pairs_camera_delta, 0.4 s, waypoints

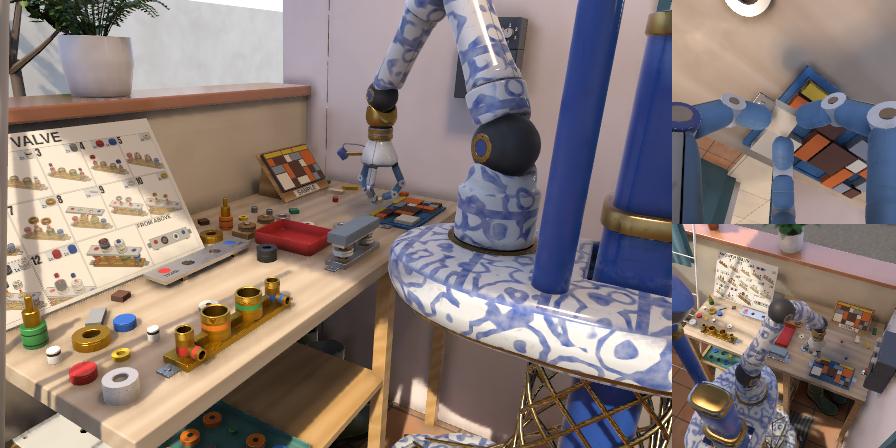R 102 -61 1263, -2 95 32, 41 -28 87, 23, tips 0 -19 132, 17 9 132, -17 9 132. Base. Camera 1193, 3 -95 -32

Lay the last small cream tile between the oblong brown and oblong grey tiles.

position x=+54 y=-5 z=+81 rotation rx=+0.0 ry=+6.8 rz=+2.4 grip=-15 thumb thumb_x=+0 thumb_y=+2 thumb_z=-1 index index_x=-5 index_y=-2 index_z=-2 middle middle_x=+5 middle_y=-2 middle_z=-2 | base forward=+0 left=+0 turn_left=+0.0
